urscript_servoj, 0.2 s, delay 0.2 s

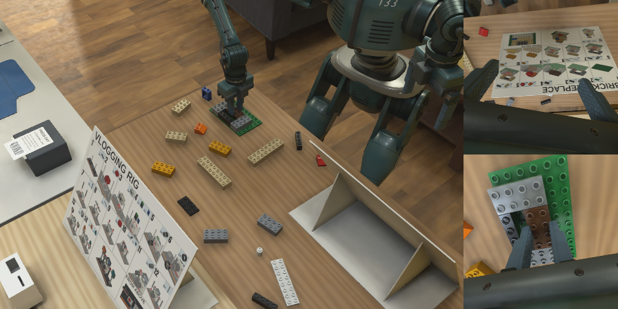R joints 70 71 -108 126 61 -65 -18, 300 -285 37, 0 0 -100, -99 17 0, 25. L joints 125 65 -92 114 117 -111 24, 351 288 419, 0 0 -100, 50 87 0, 110. Torso joints 390. Base. Camera 1229 514 1144, -51 -45 -73, -66 75 0
servoj([1.2202, 1.2384, -1.8809, 2.2006, 1.0614, -1.1405, -0.3073]) # right
rq_move(198) # right
servoj([2.1900, 1.1325, -1.6048, 1.9849, 2.0456, -1.9322, 0.4155]) # left
rq_move(0) # left
set_torso([0.390])
set_base([0.000, 0.000, 0.0000])

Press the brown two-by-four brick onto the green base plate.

servoj([1.2174, 1.2376, -1.8797, 2.1988, 1.0611, -1.1391, -0.3079]) # right
rq_move(163) # right
set_torso([0.391])
set_base([0.000, 0.000, -0.0006])
